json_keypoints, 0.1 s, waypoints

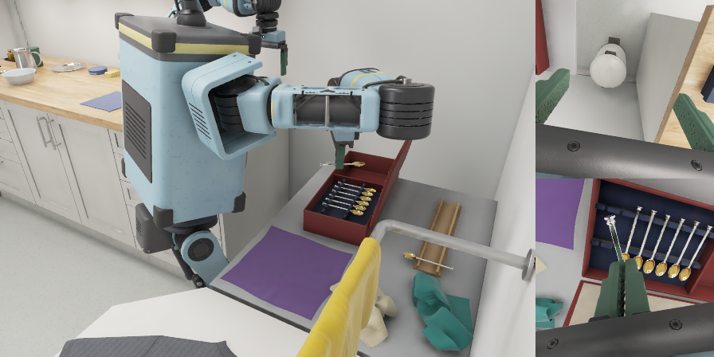R 312 -244 214, 1 0 -100, 54 84 0, 4. L 331 153 387, 0 0 -100, -41 91 0, 110. Base. Camera -370 -987 750, 45 74 -50, 85 -53 -2
{"right": {"points": [311.5, -243.6, 333.9, 305.8, -253.7, 213.9, 318.6, -233.7, 214.0]}, "left": {"points": [331.1, 153.0, 506.7, 304.6, 212.2, 386.6, 357.9, 93.6, 386.8]}, "base": [0.0, 0.0, 0.000]}

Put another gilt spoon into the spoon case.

{"right": {"points": [308.6, -248.8, 285.0, 300.8, -257.4, 165.0, 317.6, -240.8, 165.0]}, "left": {"points": [331.4, 152.4, 506.7, 305.5, 211.9, 386.7, 357.5, 92.8, 386.8]}}
